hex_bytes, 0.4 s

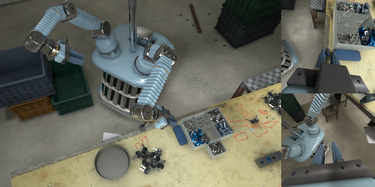R -281 888 743, 73 67 12, 16 0 -99, 26. L 164 1006 474, 67 72 17, 25 0 -97, 21. Camera 1028, 1 85 53, 100 -1 0

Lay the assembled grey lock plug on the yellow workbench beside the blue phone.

800800800800800800B838687D470F7D1602843C69
